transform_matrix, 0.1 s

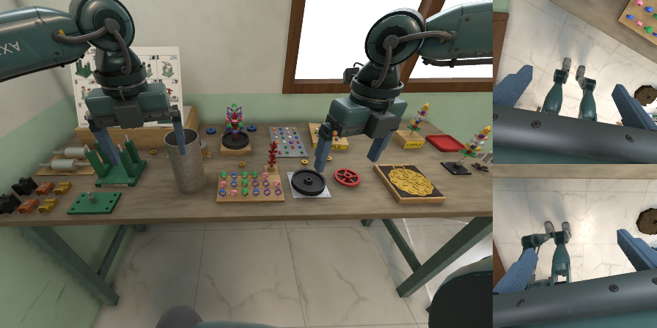R 377 -298 286, 0 0 -100, 0 -100 0, 110. L 479 69 303, 0 0 -100, 0 -100 0, 110. Base. Head -15 40. Camera 111 -22 549, 74 -20 -64, -26 -96 0
right matrix: 1.000 -0.002 0.001 0.377 -0.002 -1.000 -0.002 -0.298 0.001 0.002 -1.000 0.286; gripper: 0.110
left matrix: 1.000 0.000 0.001 0.479 0.000 -1.000 -0.001 0.069 0.001 0.001 -1.000 0.303; gripper: 0.110
base: 0.000 0.000 0.000
head: -0.268 0.694

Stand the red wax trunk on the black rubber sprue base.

right matrix: 1.000 -0.002 0.001 0.377 -0.002 -1.000 -0.001 -0.299 0.001 0.001 -1.000 0.286
left matrix: 1.000 0.000 0.000 0.479 0.000 -1.000 0.000 0.068 0.000 0.000 -1.000 0.303
base: 0.017 -0.023 -0.025
